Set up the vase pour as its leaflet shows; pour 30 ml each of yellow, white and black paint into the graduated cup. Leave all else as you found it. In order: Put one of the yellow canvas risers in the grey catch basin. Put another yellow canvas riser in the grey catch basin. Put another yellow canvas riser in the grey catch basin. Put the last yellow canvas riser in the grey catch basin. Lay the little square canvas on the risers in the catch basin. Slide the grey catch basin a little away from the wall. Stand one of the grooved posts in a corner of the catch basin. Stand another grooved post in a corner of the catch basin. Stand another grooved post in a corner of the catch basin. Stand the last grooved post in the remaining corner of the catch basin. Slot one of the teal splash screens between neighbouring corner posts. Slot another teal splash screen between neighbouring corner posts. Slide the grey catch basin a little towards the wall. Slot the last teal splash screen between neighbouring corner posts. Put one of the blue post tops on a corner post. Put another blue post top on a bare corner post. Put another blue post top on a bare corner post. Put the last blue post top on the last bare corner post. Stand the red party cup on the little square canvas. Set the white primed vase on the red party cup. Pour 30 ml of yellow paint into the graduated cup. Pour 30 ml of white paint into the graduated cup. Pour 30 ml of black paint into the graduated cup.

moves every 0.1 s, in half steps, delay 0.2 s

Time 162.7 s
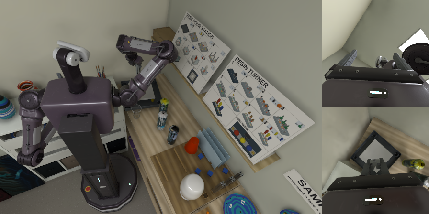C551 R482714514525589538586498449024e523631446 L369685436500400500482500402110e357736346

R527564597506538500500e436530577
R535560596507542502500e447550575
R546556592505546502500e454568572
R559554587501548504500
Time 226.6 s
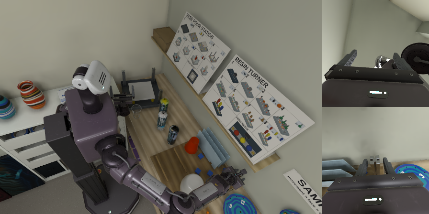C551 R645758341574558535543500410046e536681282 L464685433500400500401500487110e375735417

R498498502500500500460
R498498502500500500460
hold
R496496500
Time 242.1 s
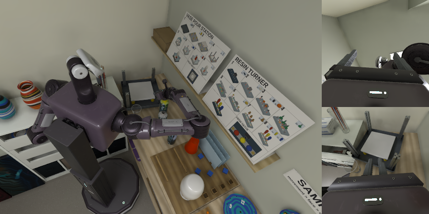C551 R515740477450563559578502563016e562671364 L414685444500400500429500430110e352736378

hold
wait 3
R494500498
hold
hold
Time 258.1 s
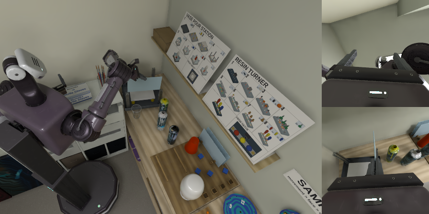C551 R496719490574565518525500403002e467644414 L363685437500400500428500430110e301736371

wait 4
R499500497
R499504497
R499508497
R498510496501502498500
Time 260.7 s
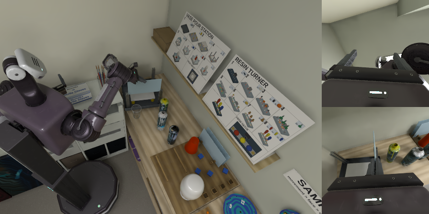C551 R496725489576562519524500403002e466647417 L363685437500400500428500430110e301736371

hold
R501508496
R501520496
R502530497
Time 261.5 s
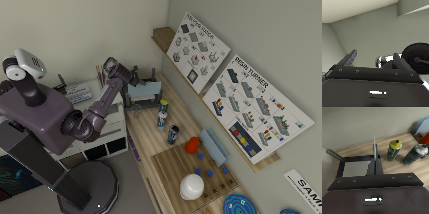C551 R496733489576562519524500403002e466651418 L363685437500400500428500430110e301736371

R499556497e491536516
R499558497e490536515
R499556497e490538515
R499552497
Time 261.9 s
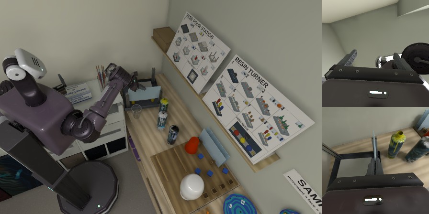C551 R496745489576562519524500403002e465658421 L363685437500400500428500430110e301736371

R499546497
R501534496
R501522496
hold
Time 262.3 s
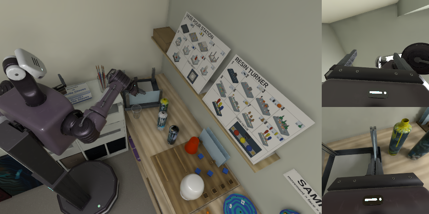C551 R496757489576562519524500403002e464666424 L363685437500400500428500430110e301736371

R499500497
hold
hold
R499498497500500500513
hold
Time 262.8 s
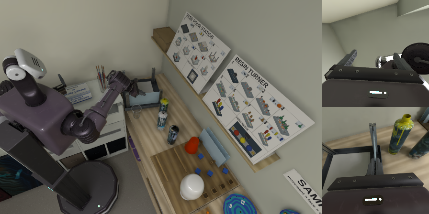C551 R496759489576562519524500403002e464668424 L363685437500400500428500430110e301736371

hold
hold
hold
hold
hold
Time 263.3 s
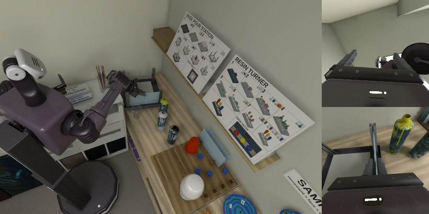C551 R496759489576562519524500403015e463668424 L363685437500400500428500430110e301736371

hold
R499476497
R497450493499496502500
R482434477493484507500
R461432461485470514500
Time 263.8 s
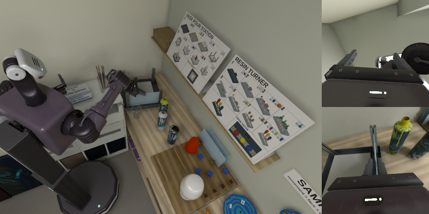C551 R496755489576562519524500403015e464667424 L363685437500400500428500430110e301736371

R448432449480460518500
R442436443478456521500e551414423
R446444448480458518500
R453454455485462514500
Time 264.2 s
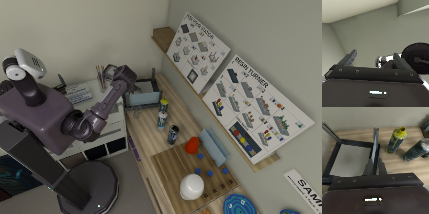C551 R487741481563572528547493412015e473649414 L363685437500400500428500430110e301736371

R466468469489472512500
R478480480493482507500
R488490489497492505500
R496496495499498502500
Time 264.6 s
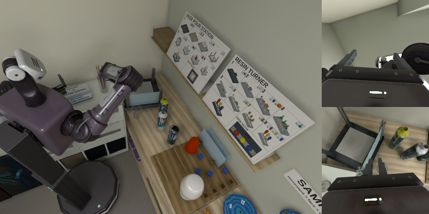C551 R478732472548581535568491428015e482638399 L363685437500400500428500430110e301736371

hold
hold
B501497497
B505490487
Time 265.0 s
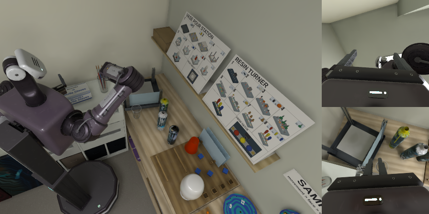C551 R477731472546582535570491429015e483637397 L363685437500400500428500430110e302736371

B511478474
B516467461
B520457451
B523450442
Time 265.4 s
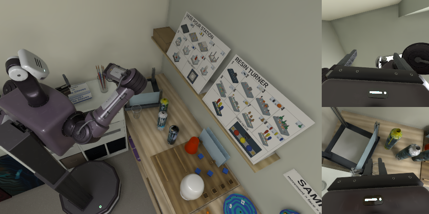C551 R488730466549581532566490426015e489637393 L372685438499400500425501434110e307736374

B525445437
B526444434
B525444434
B524447438
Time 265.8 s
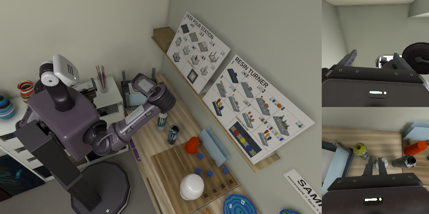C551 R532732443553582523551491415015e516637371 L414685436500400500414500449110e333736385

B521452444
B518460452
B515469463
B510480476
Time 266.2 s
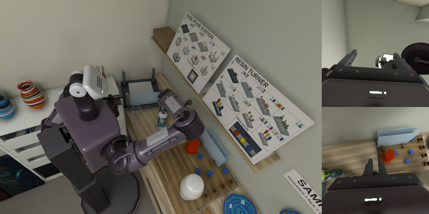C551 R569732410556582513535491407015e541637343 L451685425500400500406500466110e363736391

B504491489
hold
hold
hold
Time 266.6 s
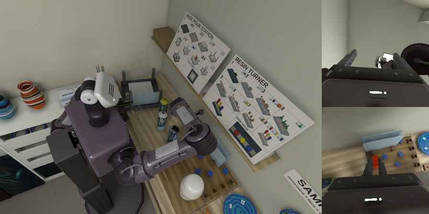C551 R580731398557582510529491405015e549637330 L463685420500400500404500472110e377735391

hold
hold
hold
hold
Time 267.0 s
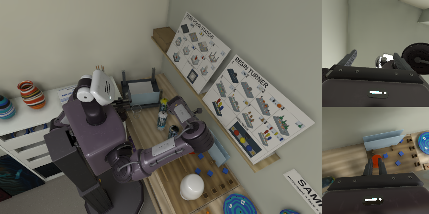C551 R578731399557582509529491405015e549637330 L461685421500400500404500472110e376736392

hold
hold
R500510496499490506500
R505522491500478514500e528528449
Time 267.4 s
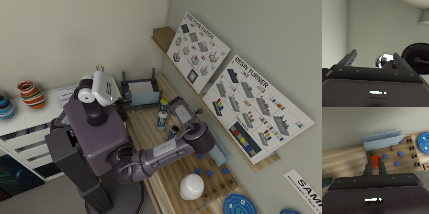C551 R579731399557582509529491405015e549637330 L462685421500400500404500472110e376736392

R508536483501466522500e546558415
R511546477501456526500e544572399
R515550476505450527500e533580395
R517548480509448525500e519574406
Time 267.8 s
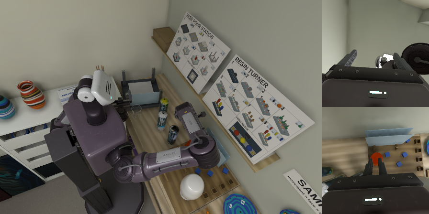C551 R580737397543588519548496412015e555643319 L462685421500400500404500472110e376736392

R522546486516446518500e507562422
R525544495525446513500
R529542497531450510500e499564441
R532538498536452506500
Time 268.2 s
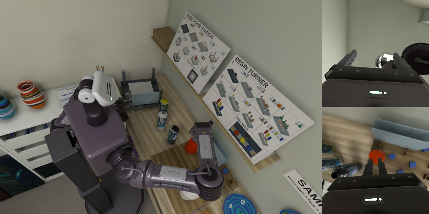C551 R585748393516590540578513438015e559659298 L462685421500400500404500472110e376736392

R538530501538454503500
R542522503536452498500
R546514503533450492500
R550506504530450487500
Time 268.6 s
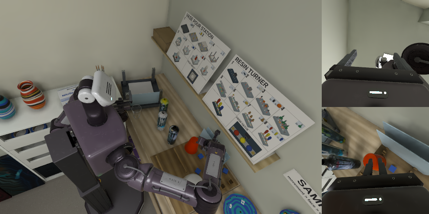C551 R593756393494577564593528475015e559671289 L462685421500400500404500472110e376736392

R554496502524450483500
R556490501520450480500
R552486502517456480500
R544488501512464481500
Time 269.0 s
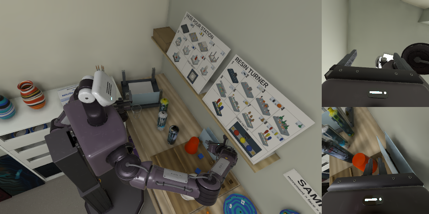C551 R606758393474564572597519518015e562677298 L462685421500400500404500472110e376736392

R530494502508474487500
R516502500505486493500
R504502500502494496500
R498498500
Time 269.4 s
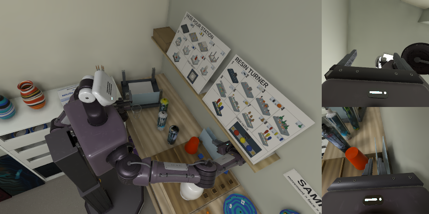C551 R615757393463562570590505543015e564682314 L462685421500400500404500472110e376735392

hold
hold
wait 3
R496496502
hold
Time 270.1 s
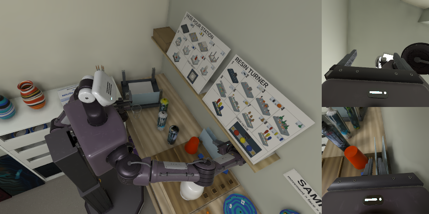C551 R615757393463562569590504544015e563684316 L462685421500400500404500472110e376736392

hold
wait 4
R496514500
R496530500500502498500
R496532500
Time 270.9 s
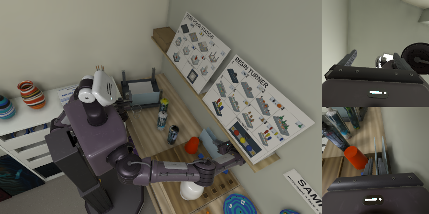C551 R615757393463562569590504544015e564684316 L462685421500400500404500472110e376736392

R496524500
R494512499
hold
hold
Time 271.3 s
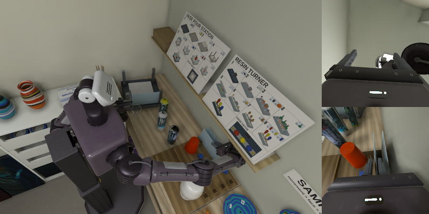C551 R615763393464562570590504543015e563688318 L462685421500400500404500472110e376736392

R496496500500500500484
hold
hold
hold
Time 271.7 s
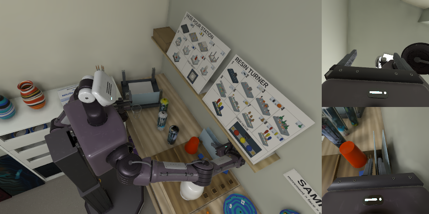C551 R615764393464562570590504543015e563688317 L462685421500400500404500472110e376736392

hold
hold
hold
hold
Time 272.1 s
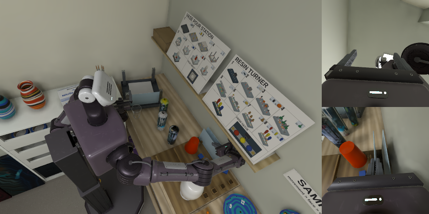C551 R615764393464562570590504543003e563688318 L462685421500400500404500472110e376736392

R498480502
R498464502
R496458500
R494464497
R496478500
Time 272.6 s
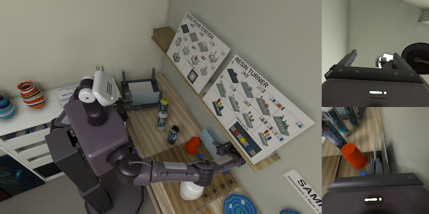C551 R615760393464562570590504543003e563686316 L462685421500400500404500472110e376736392

R496490502502500500500
R488490501508506497500
R476482499515516494500
R462468497523526493500
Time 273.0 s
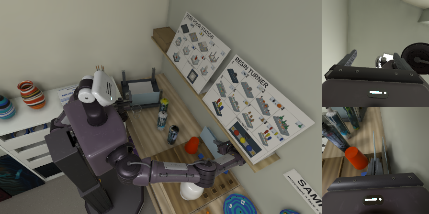C551 R615756393464561570590504543003e564682314 L462685421500400500404500472110e376736392

R452456498531532490500e475502374
R439438503527534489500e461508374
R428422510519532492500e452494394
R423414519500522496500e464478429
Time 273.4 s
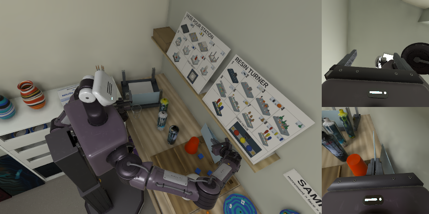C551 R608750393482550585596492526002e560680291 L462685421500400500404500472110e376736392

R423412523484510502500
R425410519477506507500
R428412512477508507500
R435420502481510506500
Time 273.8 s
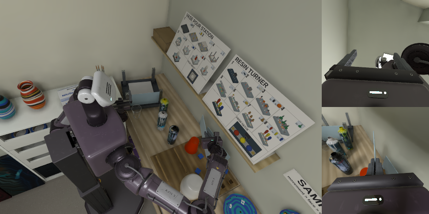C551 R593732396499549587599488508002e552676274 L462685421500400500404500472110e377736391

R444430495485510504500
R459446493492510503500
R472464497494506503500
R484482500
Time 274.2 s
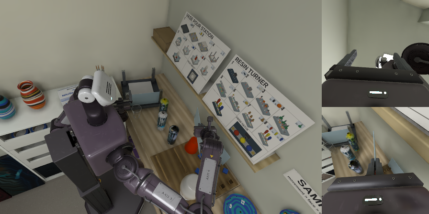C551 R579715397503561579600493501002e550670271 L462685421500400500404500472110e376736392

R492494501500500500500
hold
hold
hold
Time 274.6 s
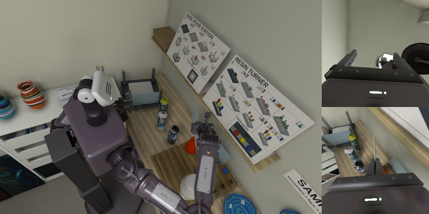C551 R576710396505563577600494499002e549669271 L462685421500400500404500472110e377736392

B500503505
B500508516
B500515530
B500521542
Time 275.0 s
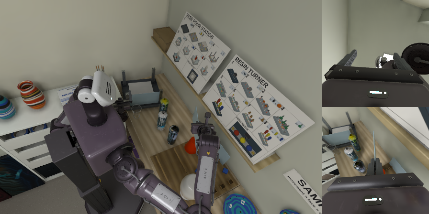C551 R576710397504563578600494499002e549669271 L462685421500400500404500471110e376736392

B500527553
B500531562
B499535568
B499536571
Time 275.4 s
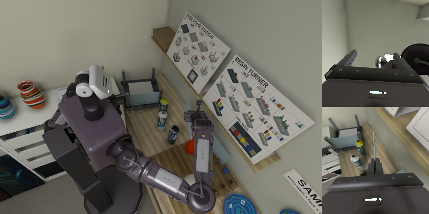C551 R564710420495563577599494511002e553669293 L448685430500400500408500460110e367736389

B498537573
B498536573
B499535569
B499531562
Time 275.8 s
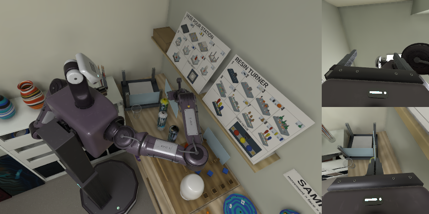C551 R535710457478563574594494533002e553669330 L420685442500400500419500441110e349736385

B499527554
B500522545
B500517533
B500510520
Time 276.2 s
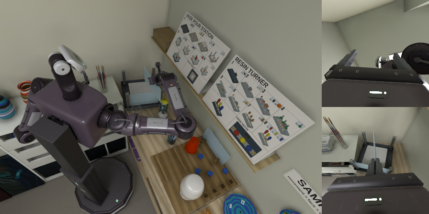C551 R503710485464563569586494550002e545669363 L393685447500400500433500426110e335736377

hold
hold
hold
hold
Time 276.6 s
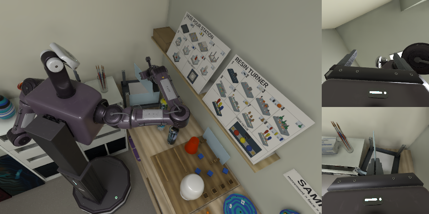C551 R490710493460563566582494556002e541669374 L383685447500400500438500422110e330736374

hold
hold
hold
hold
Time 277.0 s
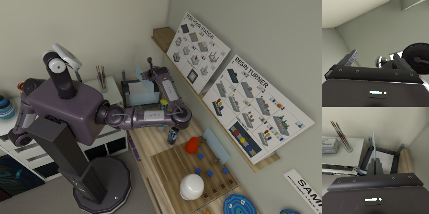C551 R492710492459563566583494556002e541669374 L385685447500400500438500422110e331736374

hold
R511502518501506499500
R525506544500512497500
R541510571500518497500
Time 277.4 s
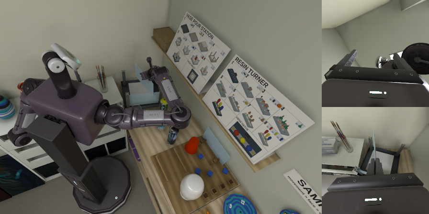C551 R491710492459563566583494556002e541669374 L384685447500400500438500422110e331736374

R552514592501524496500
R558516600501528493500
R559516599501528493500e480482579
R553514585503526494500
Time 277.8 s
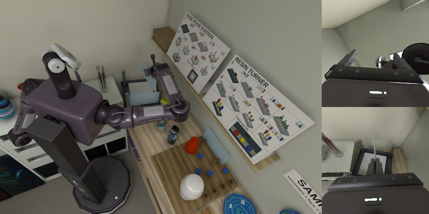C551 R500713507470564571589492545002e540667385 L384685447500400500438500422110e331736374

R543510568501522496500
R528516541500514497500
R512518519501506499500
R504514504
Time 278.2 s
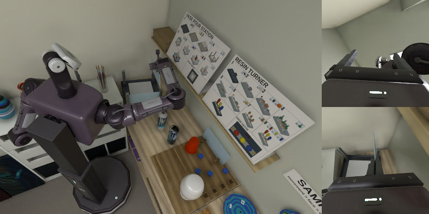C551 R512717527486565575595489528002e536665400 L384685447500400500438500422110e331736374

hold
hold
hold
hold
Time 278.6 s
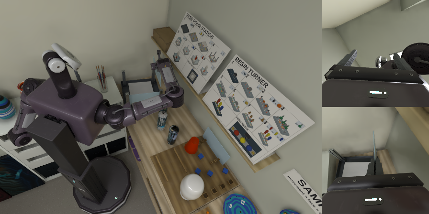C551 R514720529488564576596488525002e535666403 L384685447500400500438500422110e330736374

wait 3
R497502497
R496506499501502499500
R496508499
R496508499
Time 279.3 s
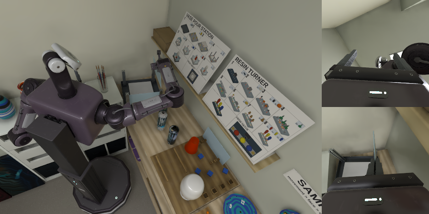C551 R514720529488564576596488525002e535666403 L384685447500400500438500422110e331736374

R496506502
R496504504
R497502503
R498504496504500501500
